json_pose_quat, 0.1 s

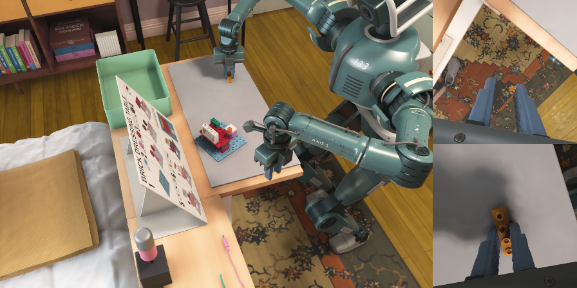R 403 -323 21, 0 0 -100, -97 23 0, 15. L 465 251 140, 0 0 -100, -92 -40 0, 24. Base. Camera 789 862 1028, -17 -64 -75, -96 29 -3
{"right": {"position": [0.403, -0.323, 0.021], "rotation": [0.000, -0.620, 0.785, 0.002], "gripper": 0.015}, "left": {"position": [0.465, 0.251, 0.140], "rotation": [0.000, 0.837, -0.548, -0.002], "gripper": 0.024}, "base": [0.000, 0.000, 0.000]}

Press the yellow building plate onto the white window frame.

{"right": {"gripper": 0.000}}
